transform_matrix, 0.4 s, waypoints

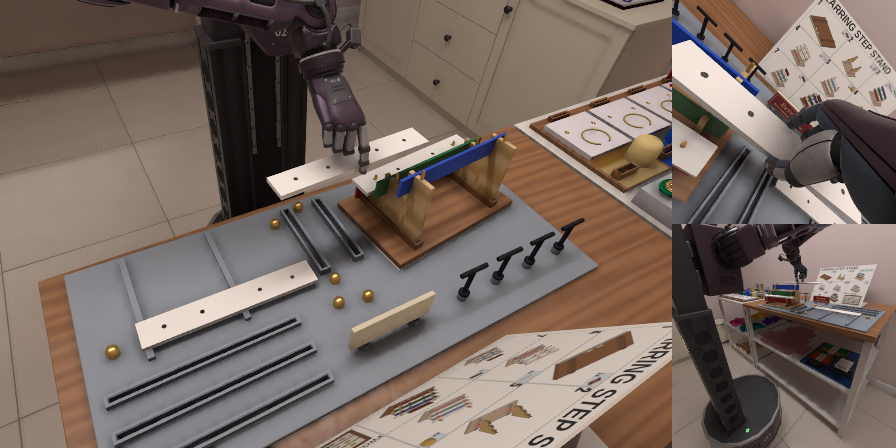R 475 -102 980, 0 0 -100, 100 3 0, 15, tips 18 35 103, 18 87 104, 5 37 62, -8 34 55, -18 33 50. Base. Camera 938 -425 1399, -57 40 -72, 51 86 8
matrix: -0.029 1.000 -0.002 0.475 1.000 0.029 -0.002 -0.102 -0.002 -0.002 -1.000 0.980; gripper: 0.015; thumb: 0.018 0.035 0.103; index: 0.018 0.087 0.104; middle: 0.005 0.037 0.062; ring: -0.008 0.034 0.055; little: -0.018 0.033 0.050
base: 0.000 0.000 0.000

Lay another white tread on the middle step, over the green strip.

matrix: -0.074 0.997 0.000 0.485 0.997 0.074 0.001 0.059 0.001 0.000 -1.000 0.988; gripper: 0.000; thumb: 0.019 0.043 0.100; index: 0.018 0.080 0.106; ring: -0.008 0.034 0.056
